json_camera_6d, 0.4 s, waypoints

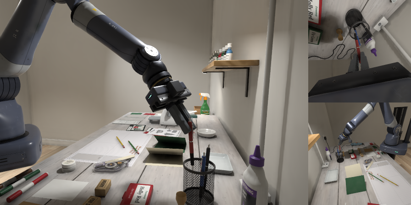R 84 61 461, 48 81 -33, 77 -20 61, 9. Camera 323, 0 -99 -14
{"arm": {"position": [0.084, 0.061, 0.461], "rotation": [-0.427, 0.547, 0.720, 0.767, -0.203, 0.609], "gripper": 0.009}}

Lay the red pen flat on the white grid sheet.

{"arm": {"position": [0.044, 0.028, 0.513], "rotation": [-0.477, 0.358, 0.803, 0.796, -0.210, 0.567], "gripper": 0.000}}
